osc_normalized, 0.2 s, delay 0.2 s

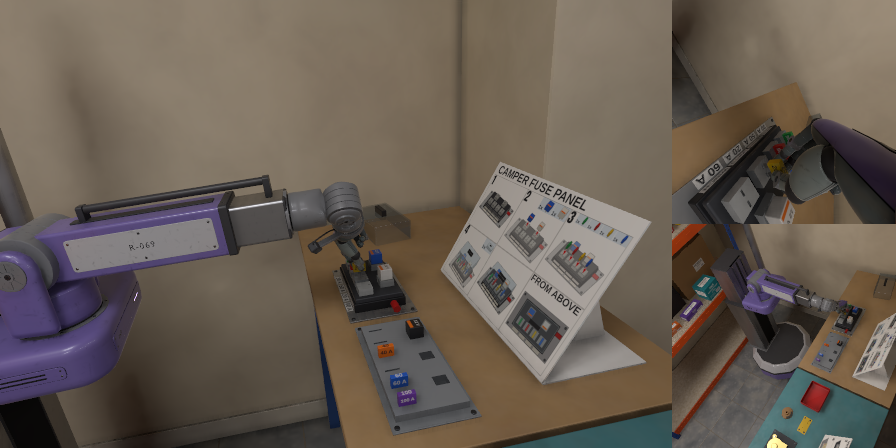R 653 38 86, 38 5 -92, -11 99 1, 5, tips 15 39 122, 23 61 122, 6 57 123, -7 29 64, -17 31 57. Base. Camera 440 -820 530, 18 92 -36, 97 -23 -9

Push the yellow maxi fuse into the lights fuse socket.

[0.005, 0.002, -0.025, 0.000, 0.000, 0.000, 1.00, 0.000, 0.000, 0.000, 0.000, 0.000, 0.000, 0.000, 0.000, 0.000, 0.000, 0.000, 0.000, 0.000, 0.000, 0.000, 0.000, 0.000, 0.000]
